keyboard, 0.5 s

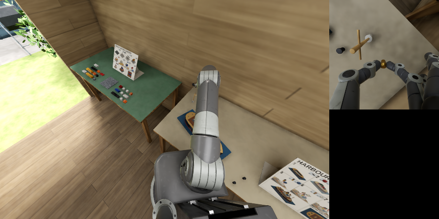R 347 854 779, 1 100 7, 7 -7 99, 11, tips 0 -20 175, 30 104 172, 0 15 177, -30 107 171. Base. Camera 926, 0 82 57, 100 0 0

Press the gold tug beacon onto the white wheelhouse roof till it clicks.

> r29 s10 e1 x11 index 0 -5 2
